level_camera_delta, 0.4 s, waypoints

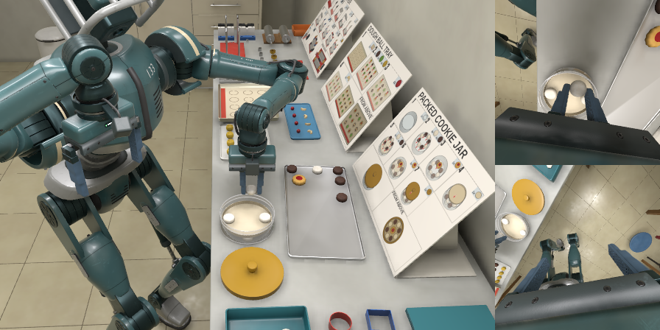R -233 490 629, 0 100 0, -60 0 -80, 110. L 21 737 881, 1 100 1, 100 -1 1, 29. Base. Camera 821, 1 60 80, 100 -1 0

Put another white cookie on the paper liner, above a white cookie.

R501500501 L486508494500496501499 B500500500
